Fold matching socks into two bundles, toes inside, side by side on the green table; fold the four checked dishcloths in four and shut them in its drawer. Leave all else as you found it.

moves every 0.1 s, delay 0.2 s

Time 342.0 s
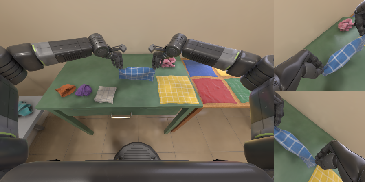C552 R528599375487599497483501599000t515540625i521551626m505550625r487547622l472549609e604550303 L474599374514599497482500402000t516460625i522448626m504450625r488453622l473451609e398542304 E500552

R500499474 L501500473
R500500473 L500500474e491498493
R500500472 L501499472500500500500e491496492
R501500472 L500499472e490498492
R501499472 L500500472e492500493
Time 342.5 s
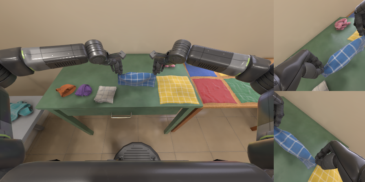C552 R528599362487599498483500599000t515540625i521551626m505550625r487547622l472549609e609550299 L474599362514599498483500402000t516460625i522448626m504450625r488453622l473451609e393541300 E500552

R500498473 L500499473e492499493
R500500474 L500500474e494498494
R500500475500499500500 L500500474
R501500476e509498492 L500500475
R501499476e506497493 L500500476
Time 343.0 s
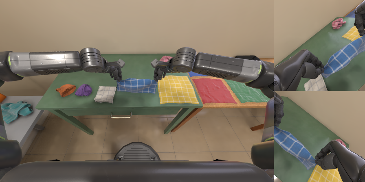C552 R529599348487599498483500599000t515540625i521551626m505550625r487547622l472549609e614550295 L474599348514599498483500402000t516460625i522448626m504450625r488453622l473451609e389540297 E500552

R501500477500500500500e507499493 L500500477
R501500479e505501494 L500500479
R501503479e504502495 L499503480
R501510481498500500500e503504496 L499510482498500501500
R501519484496500499500 L499519484496500501500
